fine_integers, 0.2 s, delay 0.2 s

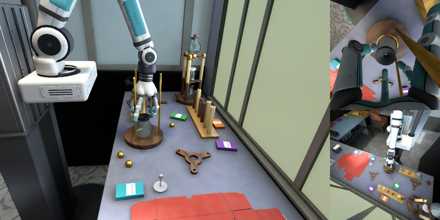R 375 14 142, -8 -3 -100, 99 -9 -8, 67, tips 0 -42 147, 111 -36 131, 24 34 146, -25 34 147, -109 -36 132. Base. Camera 298 -767 531, 20 88 -43, 98 -20 4
37487,1402,14163,-22946,-20999,1253,6726,0,-4178,14684,11122,-3598,13080,2426,3352,14641,-2470,3364,14666,-10931,-3557,13214,0,0,0

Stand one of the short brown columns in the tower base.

37557,1400,15941,-22950,-20995,1251,5282,0,-3255,14683,11322,-3698,12880,1913,2636,14640,-1965,2660,14666,-11252,-3695,12904,-7,2,-1
